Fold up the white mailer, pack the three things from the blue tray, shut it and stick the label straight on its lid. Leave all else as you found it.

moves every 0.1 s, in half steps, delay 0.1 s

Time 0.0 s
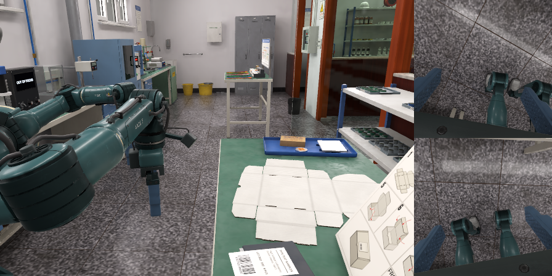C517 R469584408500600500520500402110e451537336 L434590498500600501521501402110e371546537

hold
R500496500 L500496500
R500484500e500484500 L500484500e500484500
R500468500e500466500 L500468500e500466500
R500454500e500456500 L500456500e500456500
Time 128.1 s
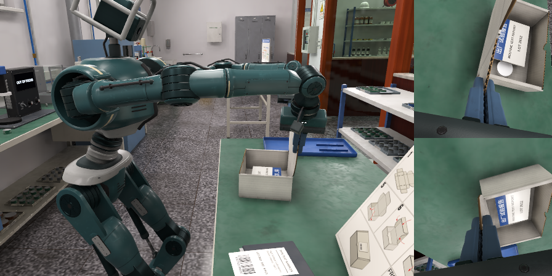C517 R560574457504593537403495525002e483520429 L576572536489582444401495513002e515529600

R479500511498536499500 L484500499503462499500
R481502512500536500500 L485502498503462499500
R483502513500538500500 L483502497503460499500
R483502513500538500500 L483502497503458499500
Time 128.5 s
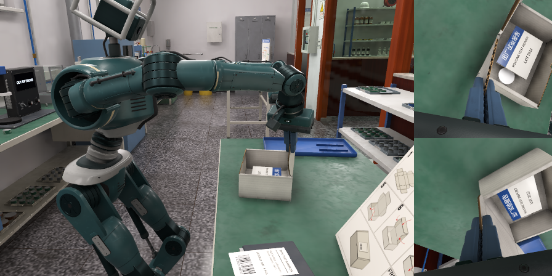C517 R556573459516593533414497551002e475514419 L573572536506582443401497485002e509528612

R484502514499536502500 L484502495502460501500
R484502514499538502500e486464503 L485502493502460501500
R485504517499538502500 L485504493502460501500
R485504517499536502500 L486504492502462501500e491476506
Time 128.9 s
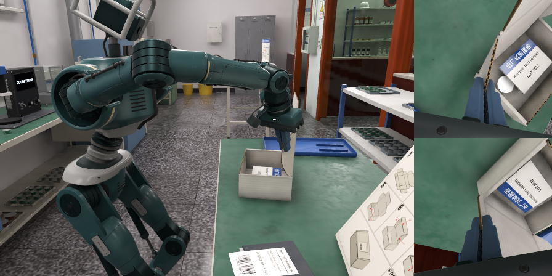C517 R553573461526593526433498574002e471507417 L569572535524582448410498456002e505526618

R488504516499536502500 L487504490502462501500e498478499
R488504516499538502500e499470521 L487504490502460501500e501480494
R490506517499538502500e501482517 L487504490502460501500
R490506517499536502500e505490515 L488506488502462501500
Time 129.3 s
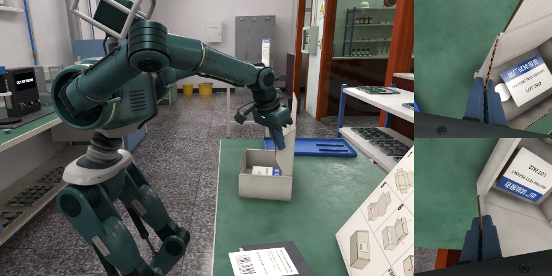C517 R550573464534593517457500590002e469499420 L566571533539582457427499432002e503521619

R491506518499538502500e509496515 L491506488502460501500
R493506519499538502500 L492506486502462501500
R493506519501538503500 L492506486502462501500
R496506518501536503500e514496527 L494506487501462503500
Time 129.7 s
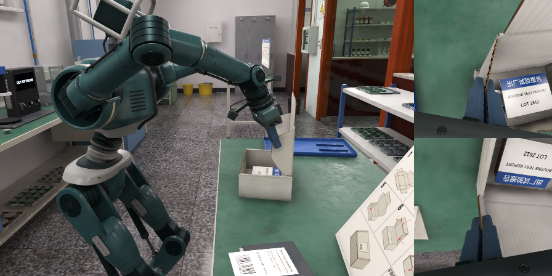C517 R549573468538592506485500599002e470496424 L563571530551581470449500414002e505518615

R497506520501536503500e517502527 L495506485501460503500
R497506520501538503500e517498534 L496506483501460503500
R499508521501538503500 L498506485502462501500
R496510518501534498500 L497508486499466497500
